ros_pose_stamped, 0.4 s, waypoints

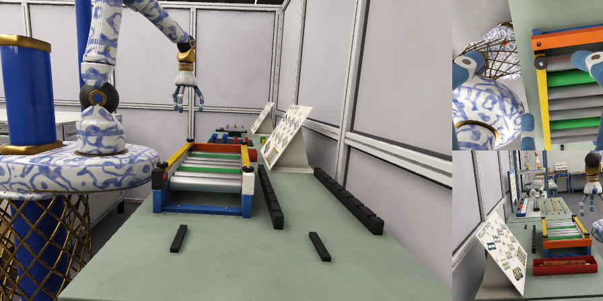R 276 282 236, 0 1 -100, 79 -61 0, 103, tips 0 -59 147, 51 30 147, -52 30 146. Base. Camera 487 -838 286, -3 98 -19, 100 4 4
pose: {position: {x: 0.2755, y: 0.2821, z: 0.2362}, orientation: {x: -0.897, y: -0.442, z: -0.003, w: 0.002}}
gripper: {position: 0.1030}
thumb: {thumb_x: 0.0000, thumb_y: -0.0594, thumb_z: 0.1467}
index: {index_x: 0.0514, index_y: 0.0298, index_z: 0.1468}
middle: {middle_x: -0.0516, middle_y: 0.0300, middle_z: 0.1464}
base: {forward: 0.0000, left: 0.0000, turn_left: 0.000}

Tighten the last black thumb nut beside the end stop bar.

pose: {position: {x: 0.2702, y: 0.2896, z: 0.2494}, orientation: {x: -0.854, y: -0.521, z: -0.004, w: 0.002}}
gripper: {position: 0.1036}
thumb: {thumb_x: 0.0000, thumb_y: -0.0594, thumb_z: 0.1466}
index: {index_x: 0.0513, index_y: 0.0302, index_z: 0.1467}
middle: {middle_x: -0.0522, middle_y: 0.0304, middle_z: 0.1461}
base: {forward: 0.0000, left: 0.0001, turn_left: 0.000}
